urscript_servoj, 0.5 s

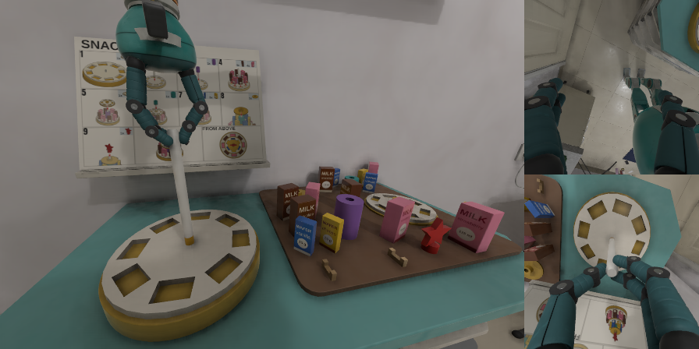R joints 120 51 -95 92 113 -80 -24, 485 -98 239, 0 0 -100, 9 100 0, 4, tips 0 -13 145, 12 10 146, -12 5 145. L joints 93 103 -52 126 -60 101 -38, 312 325 322, 0 0 -100, 0 -100 0, 126, tips 0 75 145, 12 -74 147, -12 -74 147. Torso joints 469. Base. Head -35 18. Camera 184 -54 264, 78 -54 -31, -57 -82 0
servoj([2.0865, 0.8938, -1.6572, 1.6116, 1.9766, -1.3984, -0.4111]) # right
rq_move(248) # right
set_thumb([0.000, -0.013, 0.145]) # right
set_index([0.012, 0.010, 0.146]) # right
set_middle([-0.012, 0.005, 0.145]) # right
servoj([1.6203, 1.7894, -0.9020, 2.2020, -1.0535, 1.7667, -0.6699]) # left
rq_move(0) # left
set_thumb([0.000, 0.075, 0.145]) # left
set_index([0.012, -0.074, 0.147]) # left
set_middle([-0.012, -0.074, 0.147]) # left
set_torso([0.469])
set_base([0.000, 0.000, 0.0000])
set_head([-0.6070, 0.3137])

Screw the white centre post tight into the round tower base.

servoj([2.1454, 0.8844, -1.7430, 1.6075, 2.0371, -1.3463, 0.2479]) # right
rq_move(255) # right
set_thumb([0.000, 0.003, 0.138]) # right
set_index([0.012, -0.003, 0.141]) # right
set_middle([-0.012, -0.002, 0.142]) # right
servoj([1.6208, 1.7931, -0.9010, 2.2018, -1.0525, 1.7666, -0.6727]) # left
set_base([0.000, 0.000, 0.0003])
set_head([-0.6048, 0.3139])
